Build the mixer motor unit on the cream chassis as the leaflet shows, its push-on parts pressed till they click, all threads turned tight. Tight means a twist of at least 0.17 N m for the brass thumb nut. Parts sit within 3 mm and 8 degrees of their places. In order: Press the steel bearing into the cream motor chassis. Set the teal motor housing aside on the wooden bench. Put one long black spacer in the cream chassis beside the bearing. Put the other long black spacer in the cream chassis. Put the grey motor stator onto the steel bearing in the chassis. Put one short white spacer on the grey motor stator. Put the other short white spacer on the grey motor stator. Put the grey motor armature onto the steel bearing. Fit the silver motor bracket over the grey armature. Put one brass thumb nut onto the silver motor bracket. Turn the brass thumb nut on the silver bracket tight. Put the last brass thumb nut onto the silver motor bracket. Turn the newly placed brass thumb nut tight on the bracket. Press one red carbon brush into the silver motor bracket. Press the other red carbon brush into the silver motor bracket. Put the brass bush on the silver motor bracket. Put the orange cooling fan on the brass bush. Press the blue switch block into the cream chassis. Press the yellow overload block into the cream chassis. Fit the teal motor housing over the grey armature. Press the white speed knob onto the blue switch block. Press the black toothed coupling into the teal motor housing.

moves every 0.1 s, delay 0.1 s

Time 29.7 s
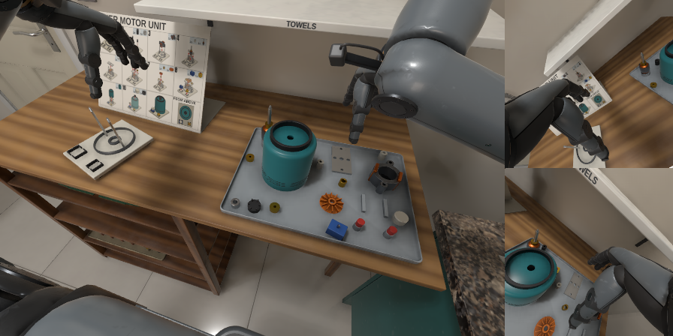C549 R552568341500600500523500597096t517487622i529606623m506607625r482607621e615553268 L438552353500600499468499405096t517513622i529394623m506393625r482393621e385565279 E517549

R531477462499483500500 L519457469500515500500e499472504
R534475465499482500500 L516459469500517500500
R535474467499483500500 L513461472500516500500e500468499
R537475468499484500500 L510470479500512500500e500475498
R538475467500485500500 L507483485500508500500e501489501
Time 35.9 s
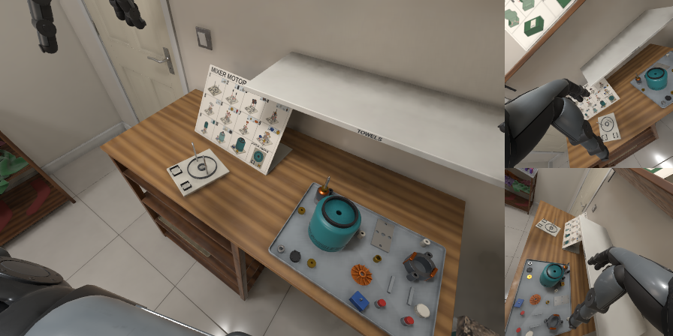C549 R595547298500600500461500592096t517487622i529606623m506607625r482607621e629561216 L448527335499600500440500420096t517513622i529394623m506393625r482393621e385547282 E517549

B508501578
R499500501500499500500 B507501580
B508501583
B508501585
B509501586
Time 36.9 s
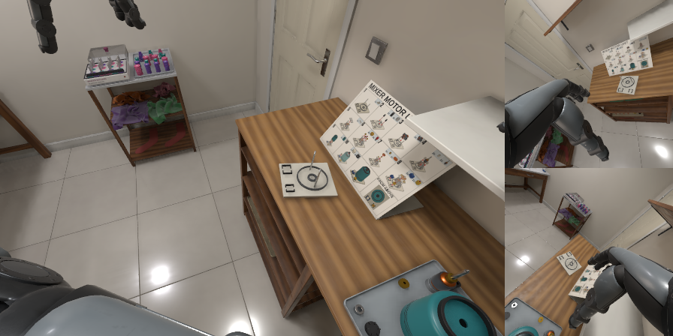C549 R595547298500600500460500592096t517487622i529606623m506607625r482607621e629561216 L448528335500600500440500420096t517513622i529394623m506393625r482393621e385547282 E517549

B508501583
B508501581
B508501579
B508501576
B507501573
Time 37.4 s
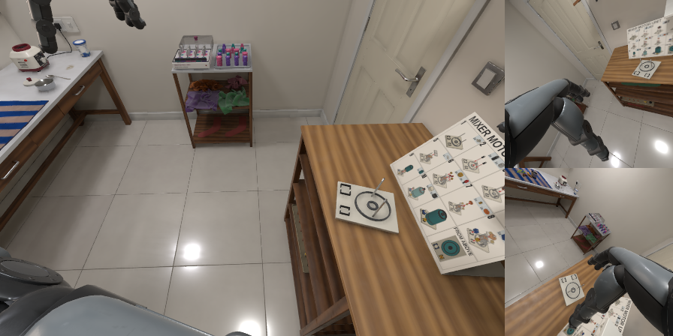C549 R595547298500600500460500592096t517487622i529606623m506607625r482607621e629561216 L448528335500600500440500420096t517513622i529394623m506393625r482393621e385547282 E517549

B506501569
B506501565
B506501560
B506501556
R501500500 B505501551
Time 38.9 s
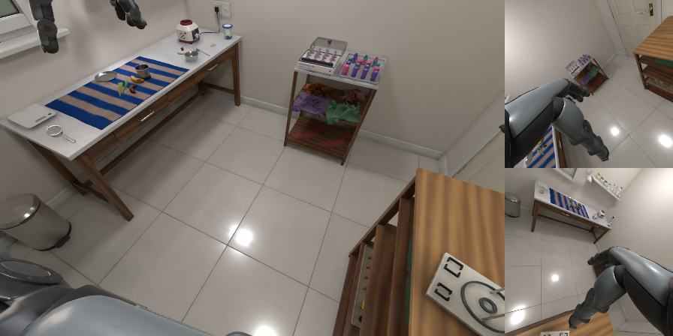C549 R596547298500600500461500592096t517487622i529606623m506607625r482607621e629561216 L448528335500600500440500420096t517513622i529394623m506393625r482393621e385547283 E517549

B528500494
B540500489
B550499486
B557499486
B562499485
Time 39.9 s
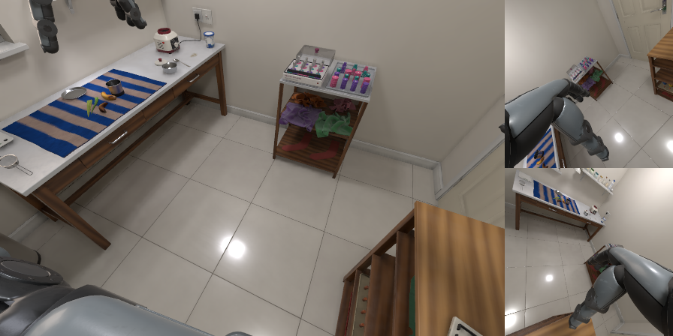C549 R596547298500600500461500592096t517487622i529606623m506607625r482607621e630561216 L448527335500600500440500420096t517513622i529394623m506393625r482393621e385547283 E517549

B552498493
B543498496
B533499498
B521499500
B510499501
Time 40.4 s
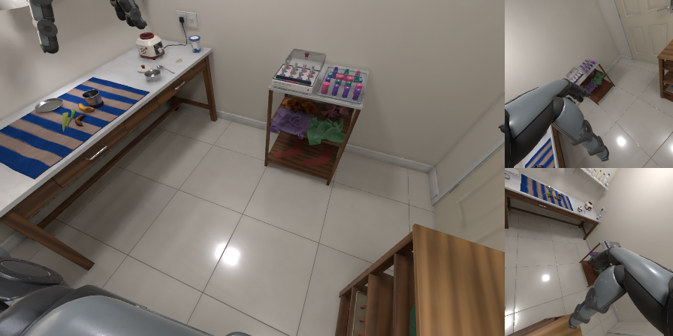C550 R596547298500600500461500592096t517487622i529606623m506607625r482607621e629561215 L448528335499600499440499420096t517513622i529394623m506393625r482393621e384547281 E517549

B502499499
B499499493
B499499484
B500499475
R503501502 L503501503 B500499468
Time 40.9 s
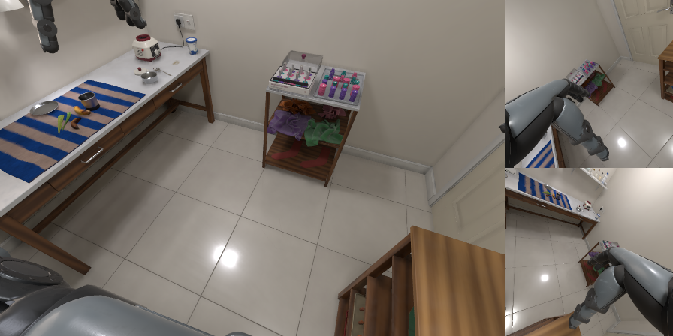C549 R596547298500600500461500592096t517487622i529606623m506607625r482607621e630561217 L448527335500600500440500420096t517513622i529394623m506393625r482393621e385547283 E517549

B500499462
B500499456
L501499498 B500499450
R500499497 B500499445
B500499439
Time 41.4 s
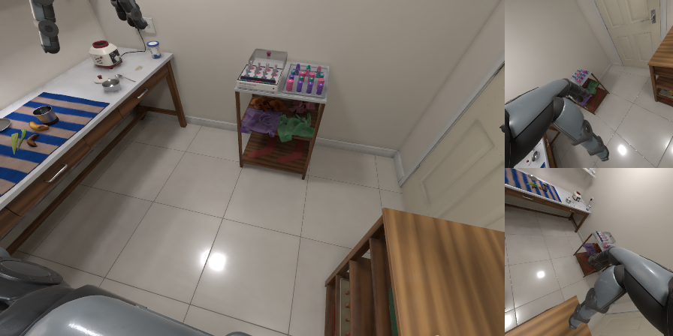C549 R596547298500600500461500592096t517487622i529606623m506607625r482607621e629561216 L448528335500600500440500420096t517513622i529394623m506393625r482393621e385547282 E517549

B500499434
B500499429
B500499426
L501499499500501500500 B500499422
B499499419
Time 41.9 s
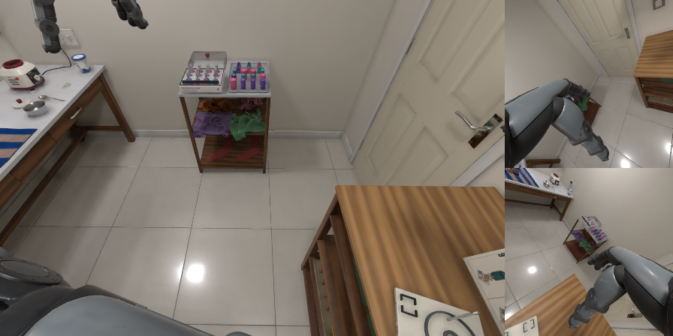C549 R596547298500600500461500592096t517487622i529606623m506607625r482607621e629561216 L448528335500600500440500420096t517513622i529394623m506393625r482393621e385546282 E517549

B499499417
R500500499 B500499415
B500499414
B499499414
B499499414
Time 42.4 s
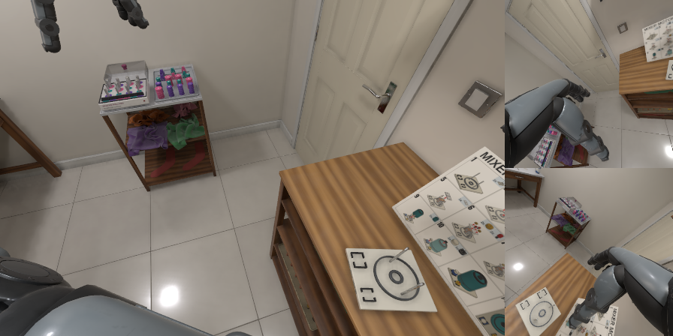C549 R596547298500600500461500592096t517487622i529606623m506607625r482607621e629561216 L449527335500600500439500421096t517513622i529394623m506393625r482393621e385546283 E517549

B499499414
B499499416
B499498419
B499498421
B499498425
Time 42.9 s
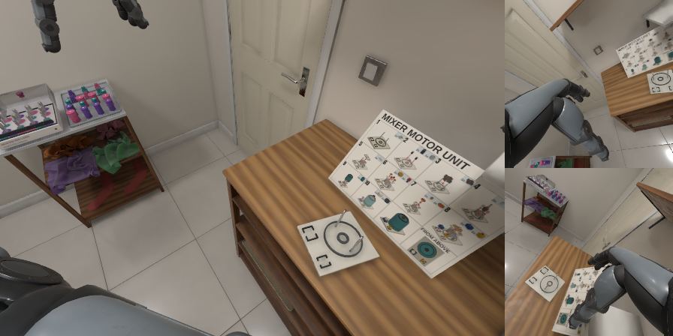C549 R596547298500600500461500592096t517487622i529606623m506607625r482607621e629561216 L449527335499600500439500421096t517513622i529394623m506393625r482393621e385546283 E517549

L499500500 B499498429
B499498433
B499498438
B499498443
B499498450
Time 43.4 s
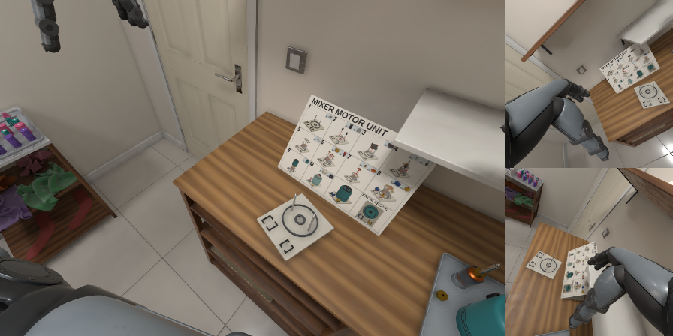C549 R596547298500600500461500592096t517487622i529606623m506607625r482607621e629561216 L448527335499600500439500421096t517513622i529394623m506393625r482393621e385546282 E517549

L499500500 B499498456
B499498463
B499498469
R499500501 B498498476
L499500499 B498498482
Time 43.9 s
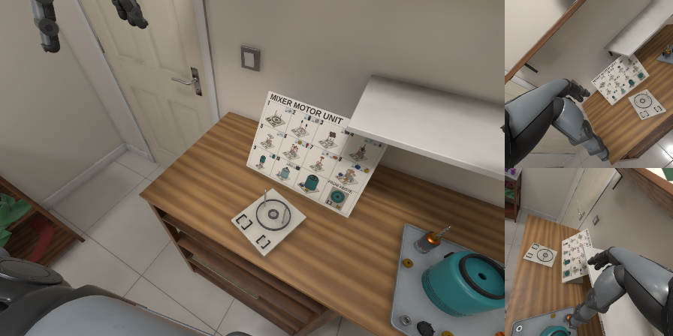C549 R596547298500600500461500592096t517487622i529606623m506607625r482607621e629561216 L448527335499600500439500421096t517513622i529394623m506393625r482393621e385546282 E517549

R498499500 L498500499500499500500 B499498489
hold
hold
hold
hold
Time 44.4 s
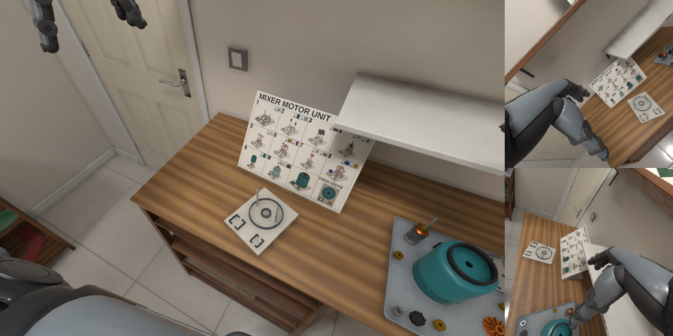C549 R596547298500600500461500592096t517487622i529606623m506607625r482607621e629561216 L448527335499600500440500420096t517513622i529394623m506393625r482393621e385547283 E517549

hold
hold
R501500500
hold
hold
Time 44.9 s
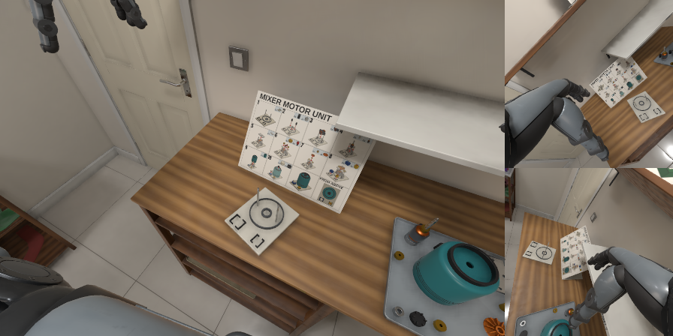C549 R596547298500600500461500592096t517487622i529606623m506607625r482607621e629561216 L448527335499600500440500420096t517513622i529394623m506393625r482393621e385547283 E517549

hold
B500500500 E496501
E476503
E445507
E412511
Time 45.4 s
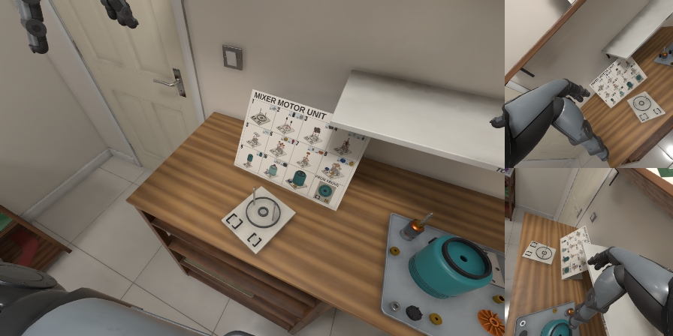C550 R592547303500600500456500590096t517487622i529606623m506607625r482607621e630561223 L443527333499600500444500417096t517513622i529394623m506393625r482393621e382546277 E515549

E391513
E388513
E405511
E438508
hold
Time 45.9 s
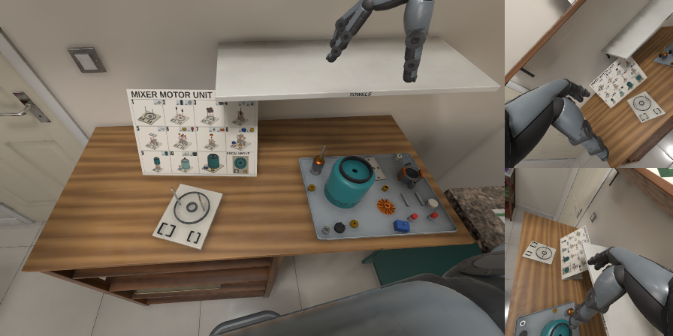C553 R543546339500600500417500556096t517487622i529606623m506607625r482607621e616559289 L399526290500600500493500400096t517513622i529394623m506393625r482393621e375545211 E484553

hold
hold
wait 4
Rr500499500
Rr502482501
Rr504452490
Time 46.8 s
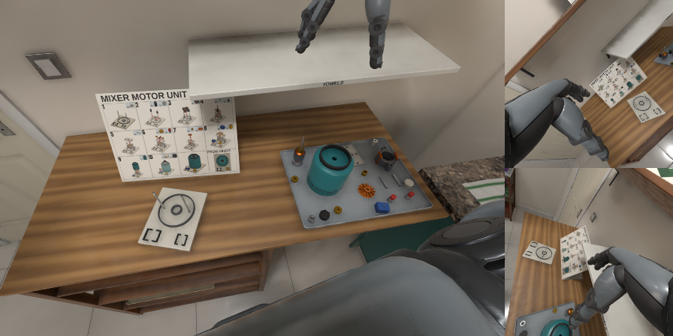C554 R536545342500600500413500550096t517487622i529606623m506607625r482606621e612559297 L395526282500600500500500400096t517513622i529394623m506393625r482393621e377545202 E480554

Rr505437462
Rr503454450
hold
Rr500497479
Rr500500492
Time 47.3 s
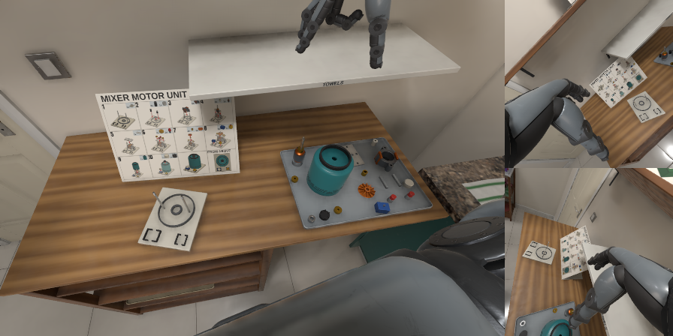C554 R536545342500600500413500550096t517487622i529606623m506607625r487541573e612559297 L395526282500600500500500400096t517513622i529394623m506393625r482393621e377545202 E480554

R499501500t500502501i500498501m500498500r500500495
R495506504t500507502i499493501m500492500
R489514508500501500500t500511502i499489501m500488500
R489527513500504500500t500510501i499488500m500488500
R493540516500507500500t500512500i499489500m500488500
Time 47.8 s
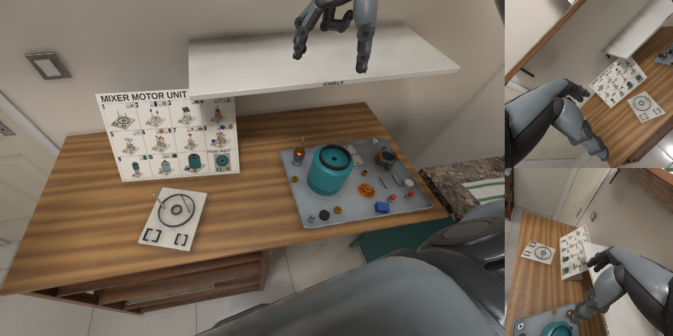C554 R533550344500600500414500551085t517495624i528597625m506598625r487540567e611559297 L395526282500600500500500400096t517513622i529394623m506393625r482393621e377545202 E480554

R503547516500510500500t500510500i499488500m500488500
R513549514501512500500t500511500i499488500m500488500
R514550510501515500500t500512500i499488500m500488500
R508549507501517500500t500511500i499488500m500488500
R496546504500518500500t500510500i499488500m500488500
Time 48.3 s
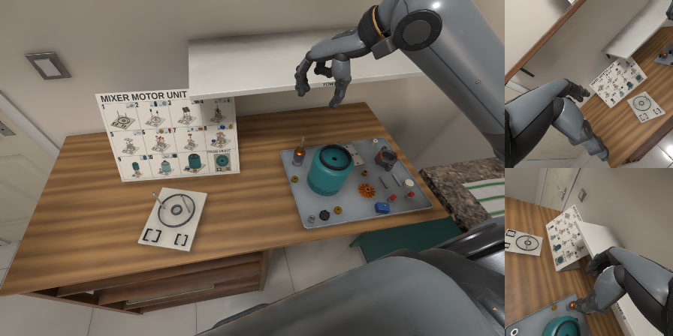C554 R536575352500600500427500569051t517512624i526579625m506580625r487540567e614571288 L395526282500600499500499400096t517513622i529394623m506393625r482393621e377545202 E480554

R484542501500519500500t500509500i500495500m500495500
R474539499501519500500t500509500i500495500m500495500
R468536498501519500500t500508498i500494499m500494498r500500499
R464533497500519500500t500500499i500498500m500498500r500499500e485505526
R461532496500519500500t500503500i500498500m500499500r500499500e475516532
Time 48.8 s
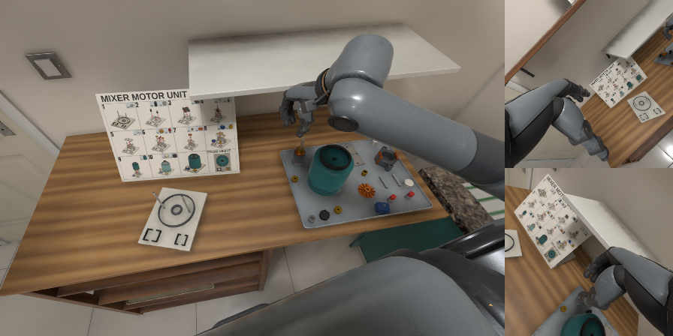C554 R525597352500600500455500589026t517525623i525567624m506568624r487540566e614573287 L395526282500600500500500400096t517513622i529394623m506393625r482393621e377545202 E480554

R462531495501519500500t502519495i499491498m500492498r500500498
R464530493501519500500t500499500i500501500m500500501r500501500
R471529490500519500500t499497501m500501501
R478529488500519500500
R489529485501519500500m500502500r500500501
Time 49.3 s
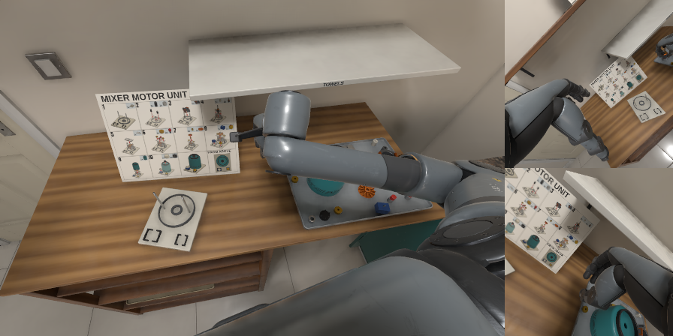C554 R507613348500600500489500599023t517527623i525567624m506567625r487541566e598586301 L395526282500600499500499400096t517513622i529394623m506393625r482393621e377545202 E480554

R499528483501519500500t500499500
R513527479500519500500
R525527477500518500500
R536525475500516500500e524502472
R542523475500515500500e531495469
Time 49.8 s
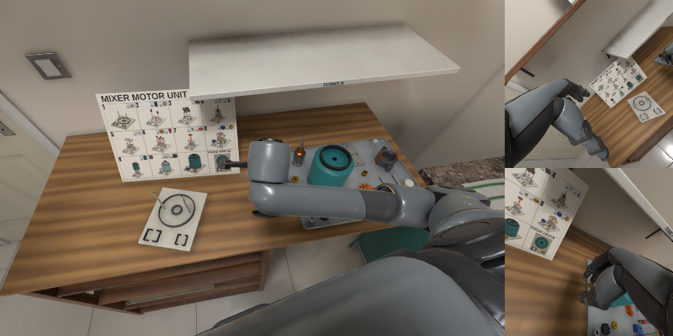C554 R512628337499600501524499597026t517525623i525568625m506568625r487541567e593596296 L395526282500600499500499400096t517513622i529394623m506393625r482393621e377545202 E480554

R544524476499513500500e532490466
R544526478499512500500e531486466
R542529480500511500500
R539532482500509500500
R535535485500506499500
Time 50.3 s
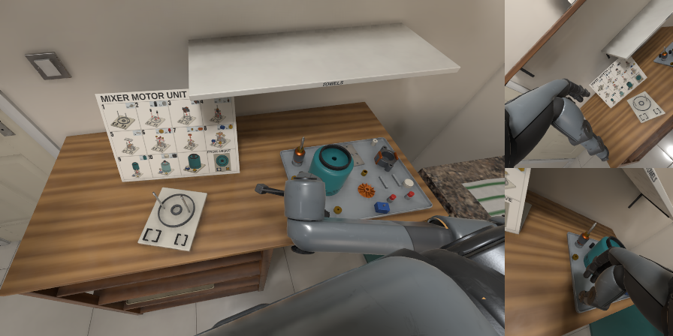C554 R535642326499600501546500589026t517525623i525568625m506568625r487541567e609590278 L395526282500600499500499400096t517513622i529394623m506393625r482393621e377545202 E480554

R531536488500504499500
R523529491
R514520495500501500500e505493495
R506511498
R502504500
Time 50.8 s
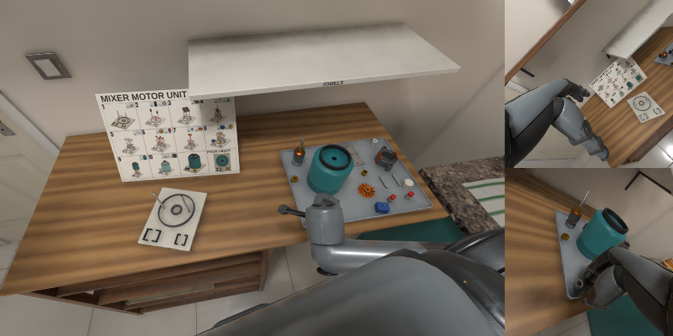C554 R547657321499600501550500586026t517525623i525568625m506568625r487541567e616583269 L395526282500600500500500400096t517513622i529394623m506393625r482393621e377545202 E480554

hold
hold
hold
R500505506
R500511511
R500514510
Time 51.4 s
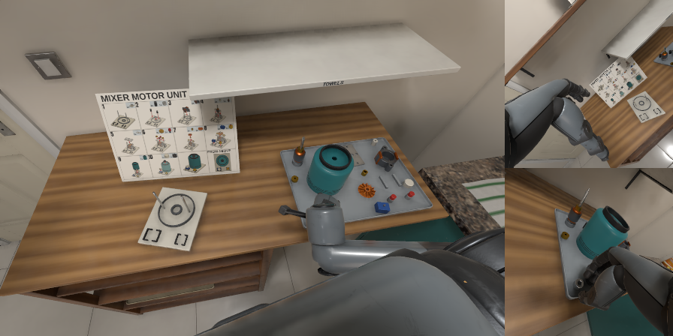C554 R547658322500600501550500586026t517525623i525568625m506568625r487541567e616584269 L395526282500600500500500400096t517513622i529394623m506393625r482393621e377545202 E480554

R500514506
R500514502
R500512500
R500507499
hold
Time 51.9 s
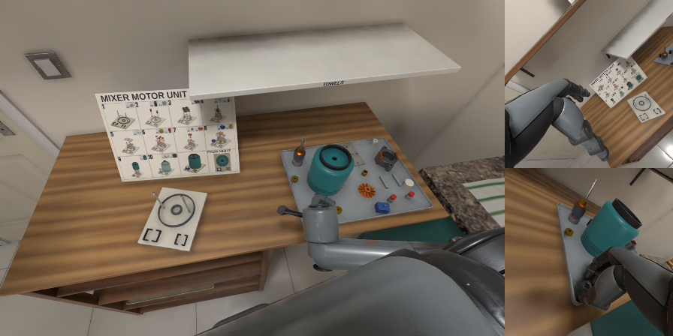C554 R547666325500600500550500586026t517525623i525568625m506568624r487541567e614588269 L395526282500600499500499400096t517513622i529394623m506393625r482393621e377545202 E480554

hold
Rt500502500i500498500m500497500
Rt500504500i500496500m500495500
Ri500495500
Rt500504500i500495500m500495500
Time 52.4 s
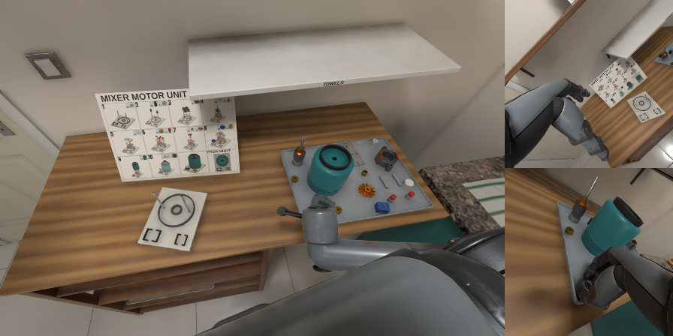C554 R547666324499600500550500586023t517527623i525566625m506566625r487541567e614588269 L395526282500600499500499400096t517513622i529394623m506393625r482393621e377545202 E480554

Rt500503500i500495500m500495500
Rt500504500i500495500m500495500
Rt500506499i500497499m500497499r500500499
Rt502522492i499490496m500491495r500500497
Rt505536483i499484493m500485491
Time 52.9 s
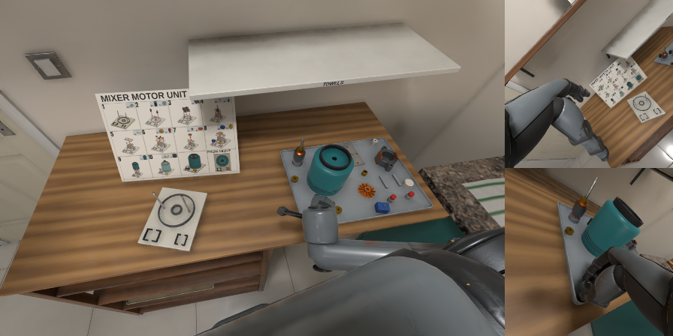C554 R547666325499600501550500586015t517529624i525561625m506561625r487541567e614588269 L395526282500600500500500400096t517513622i529394623m506393625r482393621e377545202 E480554

Rt505539480i498481492m500482490r500500497
Rt505538481i498479491m500481490r500500497
Rm500480490r500500497
Rr500500497
Rr500500497
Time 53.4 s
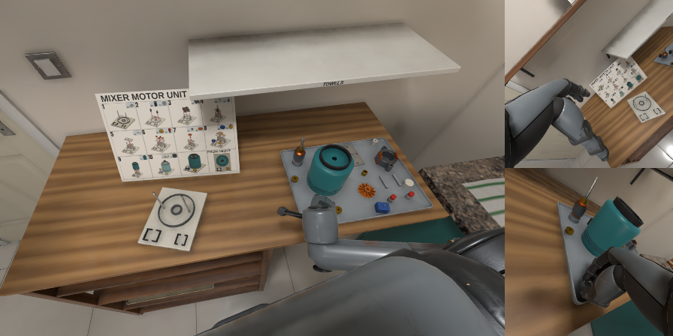C554 R547666324499600501550500586011t516533623i525561624m506561624r487541562e614588269 L395526282500600500500500400096t517513622i529394623m506393625r482393621e377545202 E480554

hold
R500499500r500501497
R500496500
R500492500
R500491500499500500500t506537481r500501499
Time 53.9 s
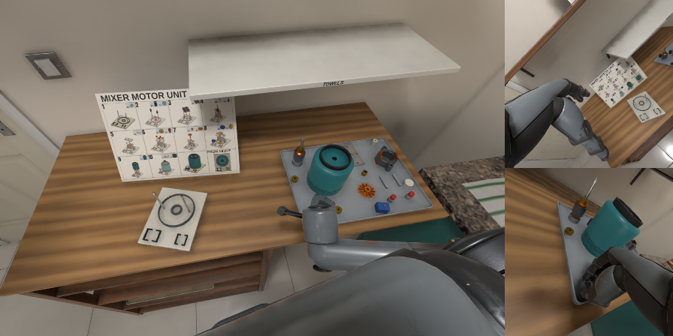C554 R547666325499600501550500586011t516533623i525561624m506561624r487541558e614588269 L395526282500600500500500400096t517513622i529394623m506393625r482393621e377545202 E480554

R501492500
hold
R500499500
hold
hold
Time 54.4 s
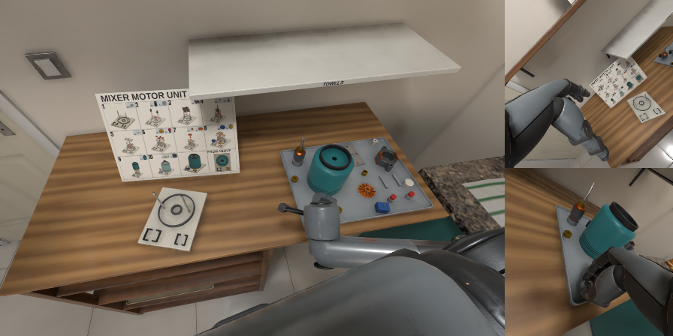C554 R547663325499600500550501586011t516533623i525561624m506561624r486542557e615586269 L395526282500600500500500400096t517513622i529394623m506393625r482393621e377545202 E480554

Re501496505
Re502488516
Re502481526
Re501478530
Re499479529
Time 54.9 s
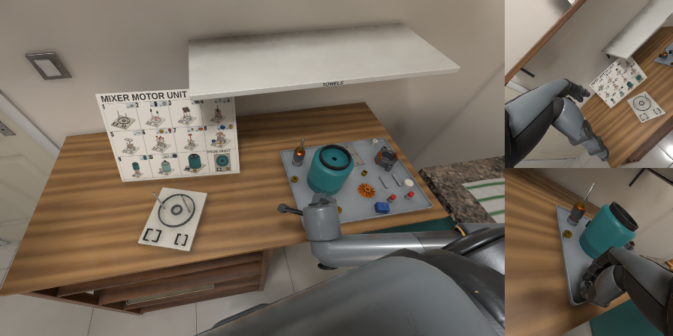C554 R547663325499600500550500586011t516533623i525561624m506561624r486542557e615582276 L395526282500600500500500400096t517513622i529394623m506393625r482393621e377545202 E480554

Re497480527
R501499500e496481524
Re495481523
R501499500500500500500e494483521
Re493484520
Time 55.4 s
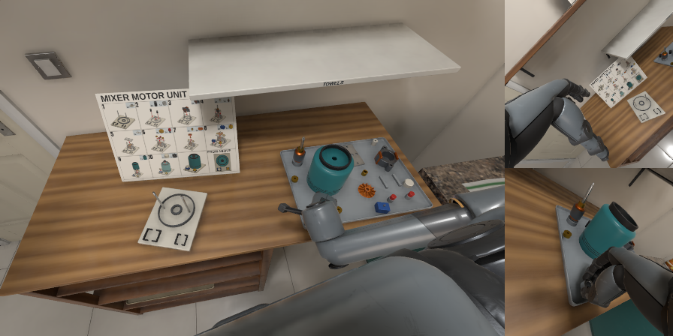C554 R547663325499600500550500587011t516533623i525561624m506561624r486542557e613571290 L395526282500600500500500400096t517513622i529394623m506393625r482393621e377545202 E480554

Re492484520
R500500500e491485519
Re491487517
hold
hold
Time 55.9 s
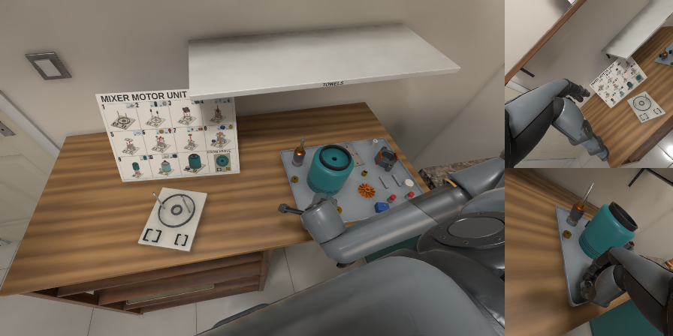C554 R547663325499600500550500587011t516533623i525561624m506561624r486542557e609564299 L395526282500600500500500400096t517513622i529394623m506393625r482393621e377545202 E480554

hold
R492496502
R481493503500499500500
R468489504500497499500e485512515
R458486504501494499500e480515519
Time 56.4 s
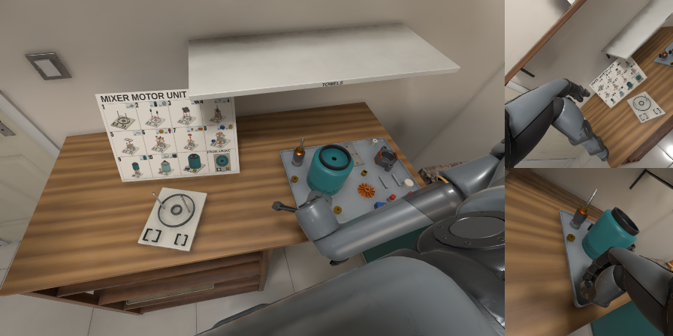C554 R542661325500600500549500587011t516533623i525561624m506561624r486542557e607565302 L395526282500600500500500400096t517513622i529394623m506393625r482393621e376545202 E480554

R452484503501491500500e476515520
R450485500501487500500t507536481e475515519
R450485498501484500500e473513519
R450485496500483500500e472511518
R449485495500482500500e470510517
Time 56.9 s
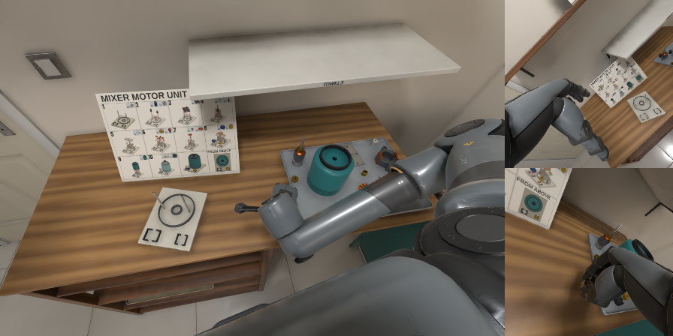C554 R516652325500600502529498596011t518533623i525561624m506561624r486542557e594572312 L395526282500600499500499400096t517513622i529394623m506393625r482393621e377545202 E480554

R449486495501482500500e468508517
R449487494501482500500e467506516
R450487493501482500500e467505514
R450487492501482501500e466503513
R450486493500483501500e465500512
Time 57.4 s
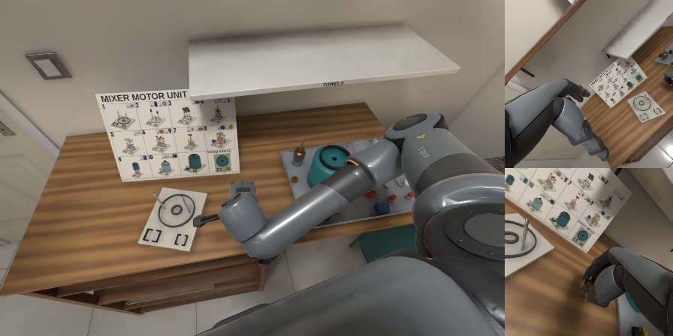C554 R489645322500600503496497600011t518533623i525561624m506561624r486542557e577577320 L395526282500600499500499400096t517513622i529394623m506393625r482393621e377545202 E480554

R450486494500483501500e465498511
R450486495501483501500e465495510
R450486496501483501500
R449486498500484501500
R450492503500484500500e467494504
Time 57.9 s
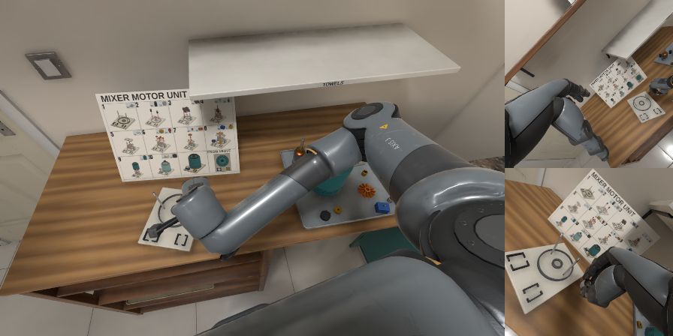C554 R462638319498600504465496593011t518533623i525561624m506561624r486542557e558575326 L395526282500600499500499400096t517513622i529394623m506393625r482393621e377545202 E480554

R452500508501485501500e469495502
R462516516501488501500e477500499
R473531523500491501500e485505497
R485538526500495501500t505536482i498478491
R494538523
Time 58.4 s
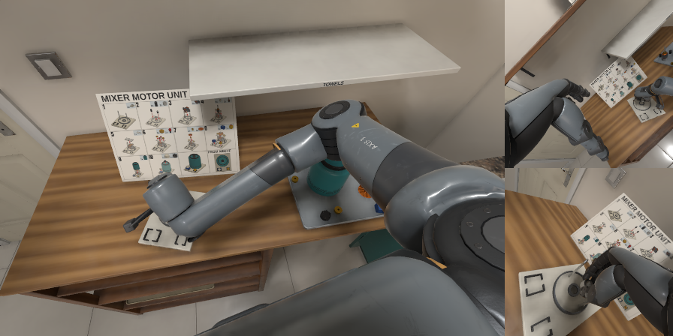C554 R441645326498600504445495583011t518533623i525561624m506561624r486542557e543575326 L395526282500600500500500400096t517513622i529394623m506393625r482393621e377545202 E480554

R500531514
R502522505
R502512500501500501500
R502505499
R501501500
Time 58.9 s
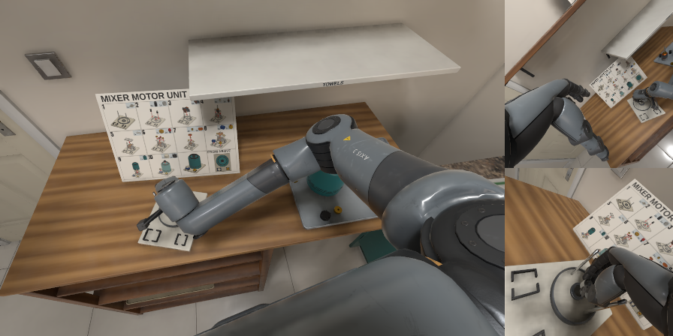C554 R440657331497600505444494583011t518533623i525562625m506561624r486542557e541581323 L395526282500600500500500400096t517513622i529394623m506393625r482393621e377545202 E480554

hold
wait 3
R500501499
R500503499499500500500t504536482m500480489
R500505498
R500505498
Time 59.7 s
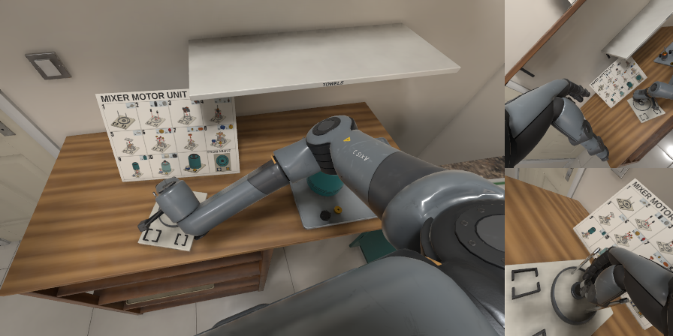C554 R440658331497600504444494583011t518533623i525561625m506561624r486542557e541581323 L395526282500600500500500400096t517513622i529394623m506393625r482393621e377545202 E480554

R500505498e498500500
R500505499499500501500
R500505499
R501506500500500500500
R500506499
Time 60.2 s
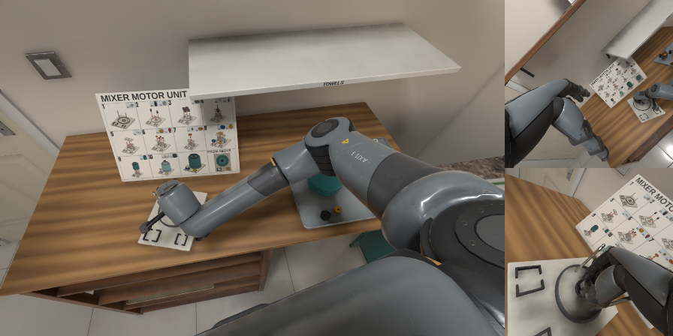C554 R440661330496600503444495583011t517533623i525561625m506561624r486542557e541582323 L395526282500600499500499400096t517513622i529394623m506393625r482393621e377545202 E480554

R500500500
hold
R500500501
hold
hold
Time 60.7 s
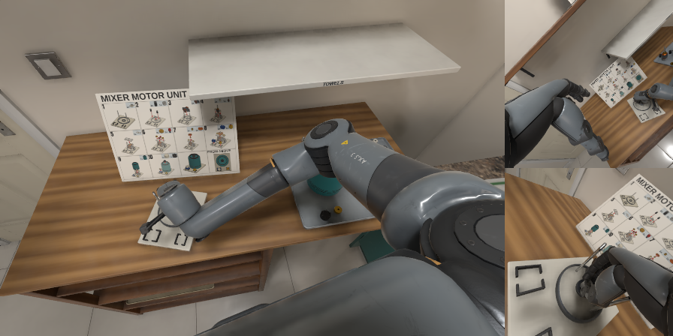C554 R440661330496600503444495583011t517533623i525561625m506561624r486542557e540583322 L395526282500600500500500400096t517513622i529394623m506393625r482393621e377545202 E480554

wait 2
R500501500
R499503501
R499504501
R499504500
R500504499
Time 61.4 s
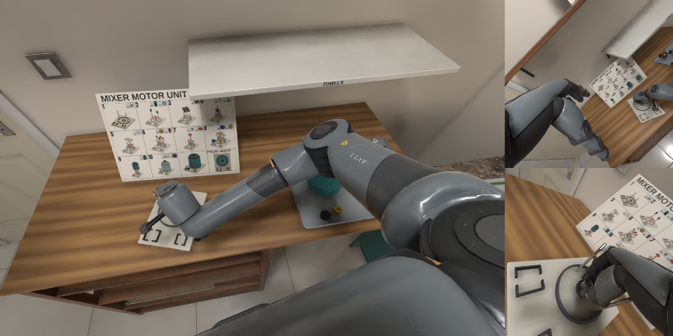C554 R439661330496600504444495583011t517533623i525561625m506561624r486542557e540583322 L395526282500600500500500400096t517513622i529394623m506393625r482393621e377545202 E480554

hold
R500504498
R501504498
R502504498
R503504498
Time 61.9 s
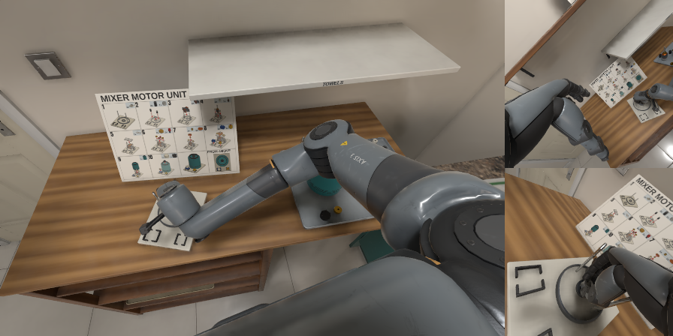C554 R439661330496600504444494583011t517533623i525561625m506561624r486542557e540583322 L395526282500600500500500400096t517513622i529394623m506393625r482393621e377545202 E480554

R503504499
hold
R502504501
R502504502
R501504502
R501504503
